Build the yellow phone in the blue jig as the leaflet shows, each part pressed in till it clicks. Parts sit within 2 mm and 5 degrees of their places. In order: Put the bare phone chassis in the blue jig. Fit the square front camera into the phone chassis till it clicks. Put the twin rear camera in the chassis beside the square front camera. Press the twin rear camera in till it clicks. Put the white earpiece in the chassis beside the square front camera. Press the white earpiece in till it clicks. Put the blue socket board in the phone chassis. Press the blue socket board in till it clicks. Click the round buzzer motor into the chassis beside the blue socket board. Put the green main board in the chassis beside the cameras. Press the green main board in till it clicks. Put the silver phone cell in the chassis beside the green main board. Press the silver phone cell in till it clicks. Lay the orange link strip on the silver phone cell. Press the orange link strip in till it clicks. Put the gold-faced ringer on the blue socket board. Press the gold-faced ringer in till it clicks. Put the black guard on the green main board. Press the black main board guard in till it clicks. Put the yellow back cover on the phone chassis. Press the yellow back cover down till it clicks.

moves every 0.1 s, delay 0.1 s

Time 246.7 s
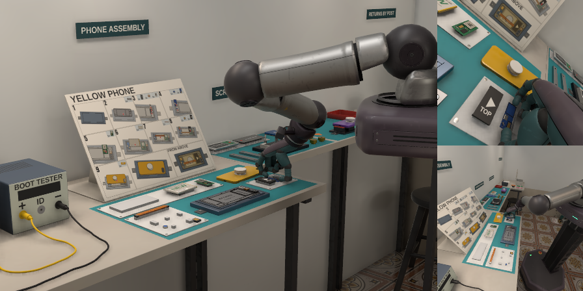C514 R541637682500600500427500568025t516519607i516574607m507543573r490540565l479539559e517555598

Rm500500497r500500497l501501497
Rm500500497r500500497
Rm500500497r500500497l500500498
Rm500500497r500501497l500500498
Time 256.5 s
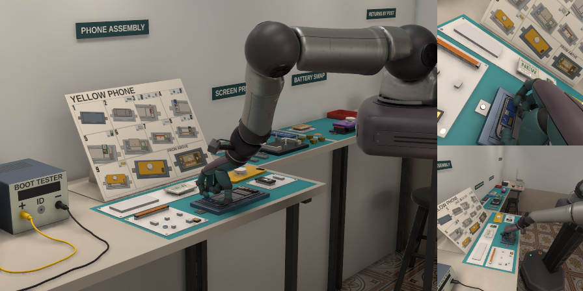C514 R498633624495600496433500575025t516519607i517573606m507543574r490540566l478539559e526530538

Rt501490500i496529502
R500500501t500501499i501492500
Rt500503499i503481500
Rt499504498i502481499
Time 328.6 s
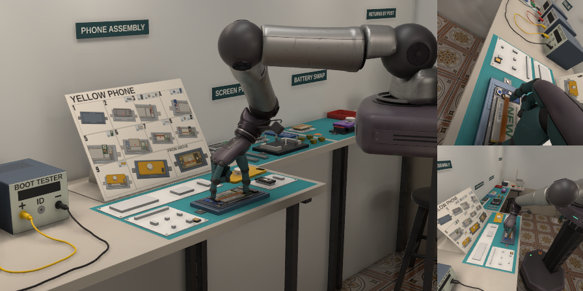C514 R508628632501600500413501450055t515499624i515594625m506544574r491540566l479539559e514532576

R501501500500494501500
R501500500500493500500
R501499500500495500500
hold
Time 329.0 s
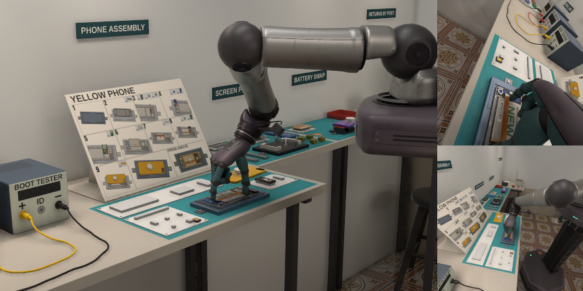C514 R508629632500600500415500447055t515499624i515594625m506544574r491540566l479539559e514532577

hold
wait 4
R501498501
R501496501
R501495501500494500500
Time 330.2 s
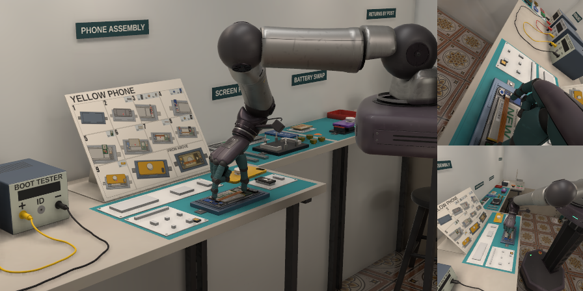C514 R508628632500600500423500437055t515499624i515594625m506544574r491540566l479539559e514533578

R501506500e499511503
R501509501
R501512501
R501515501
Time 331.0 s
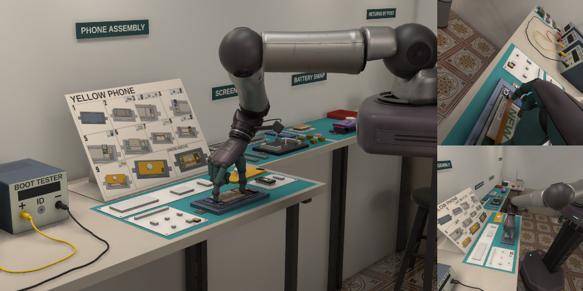C514 R508629632500600501431500428057t515498624i514595625m506544574r491540566l479539559e514536579

R502517501
R502509501
R501500501e500502499
R501493501t500501501i502499501
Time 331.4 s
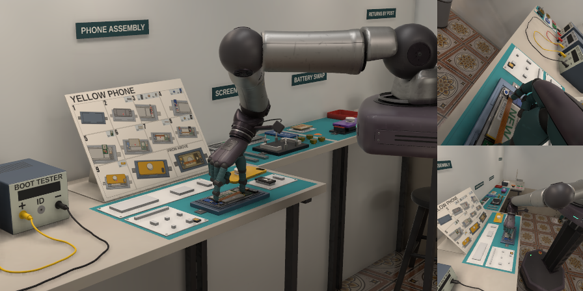C514 R508629632500600500431500428056t515498624i514596625m506544574r491540566l479539559e514536579

R501488500
R502488500t499501501
hold
Rt500505500i499496500m500500498r500501498l500500499
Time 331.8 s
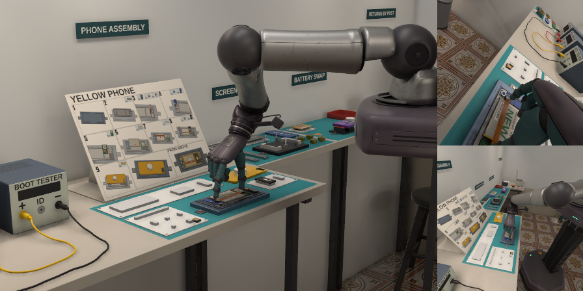C514 R508626632500600500431500428055t515499625i516595626m506544574r491540566l479539559e514534578

Rt500499499i499500499m499500500r499500500l500499500
Rt501500500i499498500m500500499r499500500l500500499
Rt500497499i500503499m500500501r500500501l500500501
R501500500500498500500i500502500
R501504500500490500500
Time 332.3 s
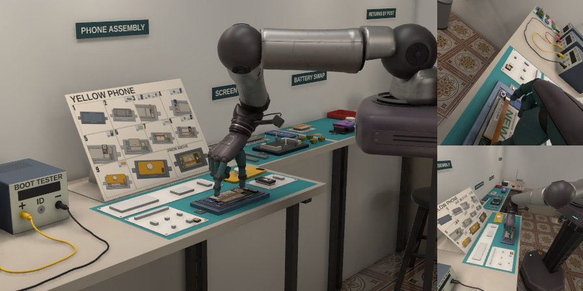C514 R508625632500600500431500428054t515500625i515594625m506544574r490540566l479539559e514534578

R501507500500481500500t500499500
R500507500500473500500e500519507
R501505501500471500500e500517504
R501504501500478500500e500513503
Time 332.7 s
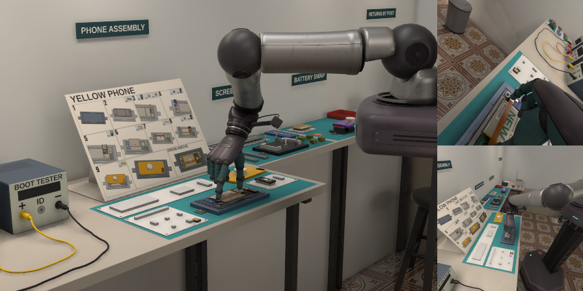C514 R508627632500600500446501416056t515499624i515595626m506544574r490540566l479539560e514536579

R502505500e500508503
R501503500499498500500e500504501
R501501500500503500500
R501501500500507500500
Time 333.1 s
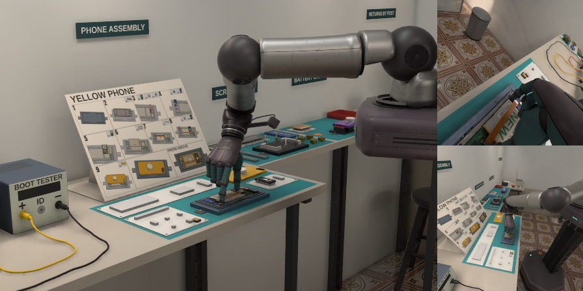C514 R508628632500600500459500409056t515499624i515595626m506544574r490540566l479539560e514540580

R501501500500507500500
R501501500500506500500
Ri499499500
hold
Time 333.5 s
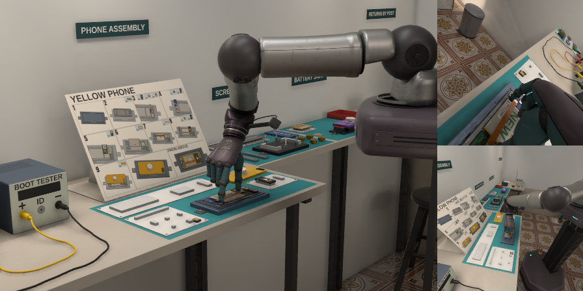C514 R508628632500600500453500412056t515499624i516595626m506544574r490540566l479539560e514539580

hold
hold
Ri498499499
hold
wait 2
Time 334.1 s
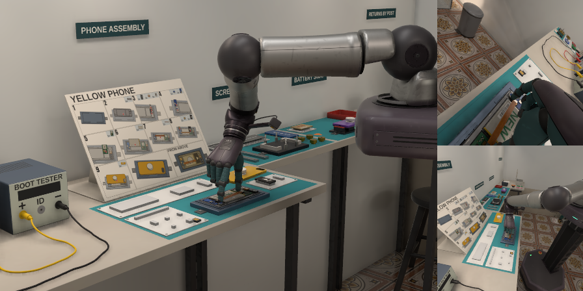C514 R508629632500600500452500412056t515498624i515595625m506544574r490540566l479539560e514539580

R501500501500504500500
R501500501500507500500i499498501
R501500501500507500500t501501500
hold
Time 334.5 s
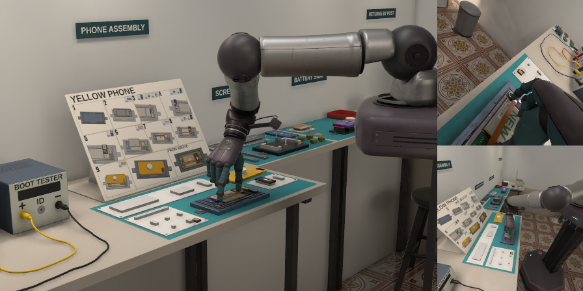C514 R508629632501600500449500414056t514498624i515595625m506544574r490540566l479539560e514538580

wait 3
Rt502501501
hold
Rt503501501i500499501
R501501500
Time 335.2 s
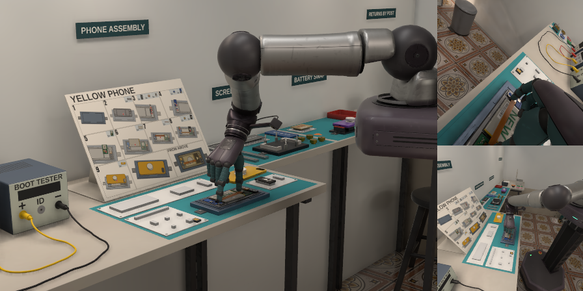C514 R508628632500600500447500415055t514499625i514595625m506544574r490540566l479539560e514538580

Rt503500500
Ri500499500
Ri500500499
R501501500500501500500
R501501500500504500500i500499500
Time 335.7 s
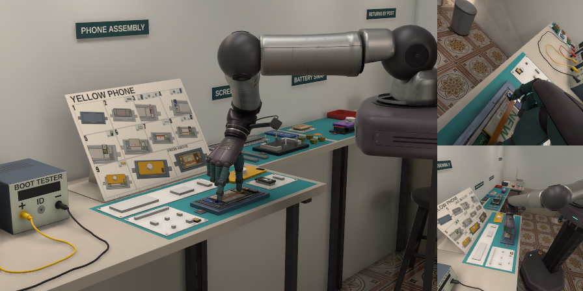C514 R508628632500600500447500415056t515499625i515595626m506544574r490540566l479539560e514538580

R502501500500507500500t503501500i500499500
R502501500500507500500
Ri499499500
R501501500t503501500
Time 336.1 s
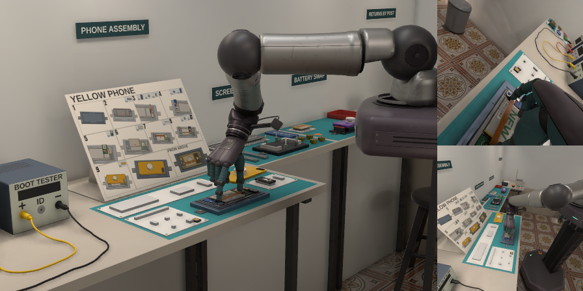C514 R508628632500600500442500419055t515499624i516595625m506544574r490540566l479539560e514537580

hold
hold
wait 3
R501501500500504500500i499500500
R501501500500507500500
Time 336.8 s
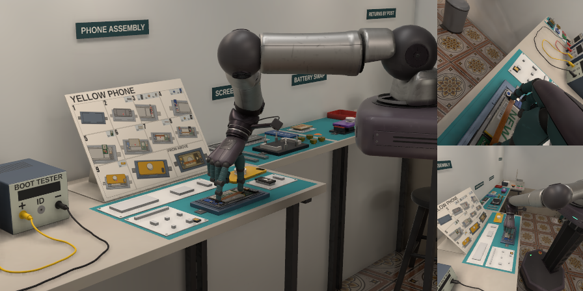C514 R508628632500600500441500419055t516499624i515594625m506544574r490540566l479539560e514537580

R501501500500508500500t502501500e500501497
hold
Rt501500500
hold
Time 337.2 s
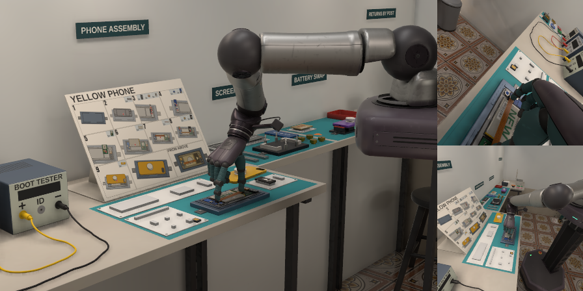C514 R508628632500600500436500423055t516499624i515595625m506544574r490540566l479539560e514536579

hold
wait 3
R502501500500504500500
R502501500500507500500
hold
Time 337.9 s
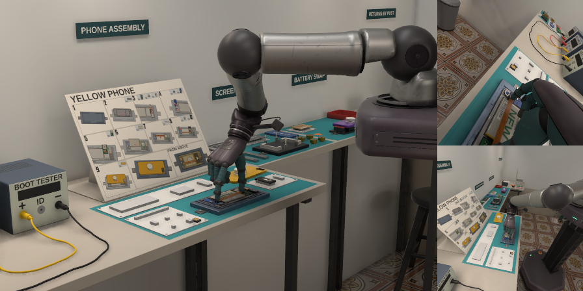C514 R508628632500600500434500425056t515499624i515595625m506544574r490540566l479539560e514536579

R501501501t501501501
hold
hold
hold
Ri499499500
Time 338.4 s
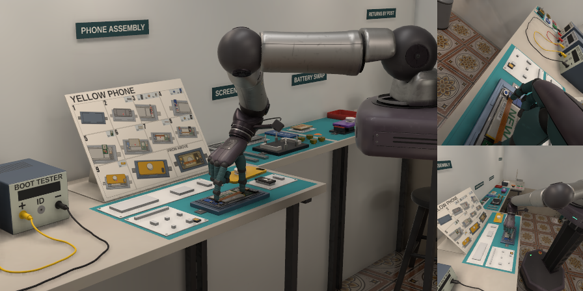C514 R508628632500600500431500428055t515499625i515595625m506544574r490540566l479539560e514535579

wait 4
R502501500500504500500t501500499
R502501500500507500500
R501501500500507500500
hold
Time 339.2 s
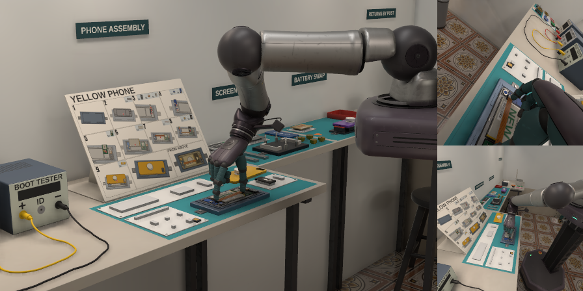C514 R508628632501600500428500430055t515499624i515595625m506544574r490540566l479539560e514535579

hold
hold
Rt502500501
Ri500500501
hold
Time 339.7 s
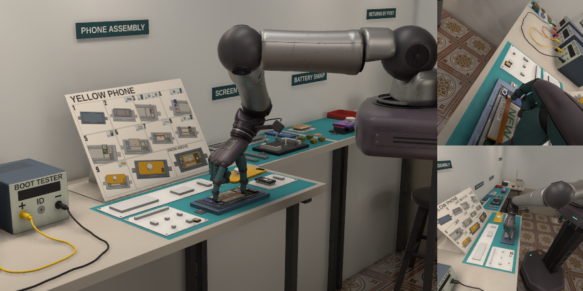C514 R508628632500600500426500432056t515498624i515595625m506544574r490540566l479539560e514534578

Rt501501500
hold
Ri500501499
hold
hold
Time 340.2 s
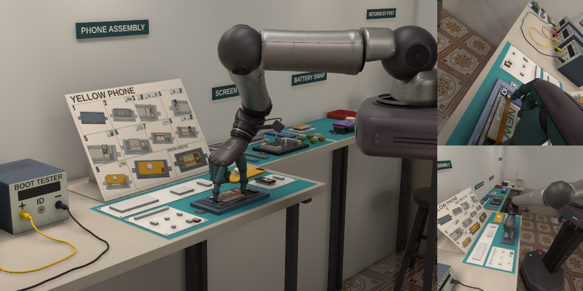C514 R508628632500600500426500432055t515499624i515595626m506544574r490540566l479539560e514534579

R501499500i500499500
R501497500i500499500
R501496500500499500500
R501497500500497501500
R501498500500495501500t499500500
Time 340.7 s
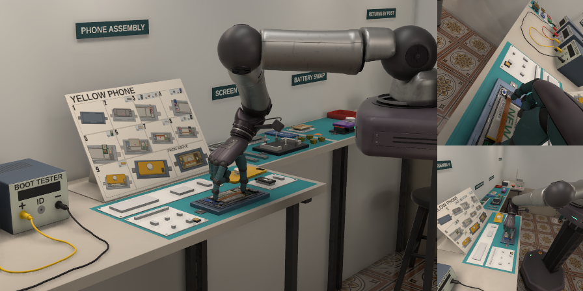C514 R508628632501600500426500432055t516499624i515595625m506544574r490540566l479539560e514534578

R501500500500494501500
R501503501
R501506501
R501509500e499509501
